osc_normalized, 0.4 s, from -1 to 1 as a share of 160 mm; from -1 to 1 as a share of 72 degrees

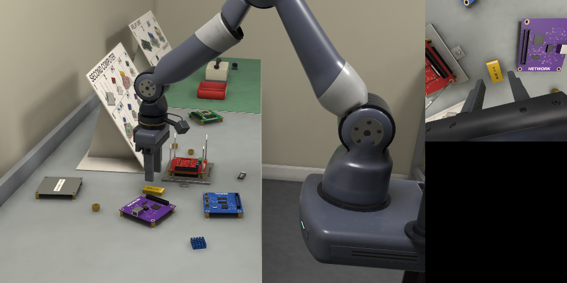R 533 -57 59, 0 0 -100, 16 99 0, 43. Base. Camera 315 1042 605, 6 -92 -38, -100 -9 4

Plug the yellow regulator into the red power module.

[-0.002, 0.000, -0.027, 0.000, 0.000, 0.000, 0.22, 0.000, 0.000, 0.000]
